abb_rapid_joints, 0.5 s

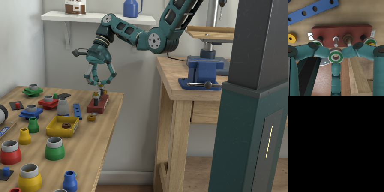R joints -2 23 79 41 -104 92, 498 82 98, 0 0 -100, 16 -99 0, 24, tips 0 -21 136, 18 10 136, -17 10 136. Torso joints 774. Base. Camera -500 880 501, 65 -69 -33, -72 -70 6
MoveAbsJ [-1.6,23.1,79.0,41.1,-104.3,91.9], vmax, fine, tool0;
g_MoveTo 24.0;
Set_thumb [0.0,-21.4,135.8];
Set_index [17.6,10.2,135.9];
Set_middle [-16.6,9.6,135.8];
Set_torso [774.2];
Set_base [0.0,0.0,0.0];

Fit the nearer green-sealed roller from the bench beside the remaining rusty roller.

MoveAbsJ [-1.5,23.0,73.1,40.3,-99.8,87.9], vmax, fine, tool0;
g_MoveTo 9.1;
Set_thumb [0.0,-18.2,134.0];
Set_index [11.6,5.7,131.9];
Set_middle [-11.6,4.6,132.8];
Set_base [0.3,0.0,0.0];
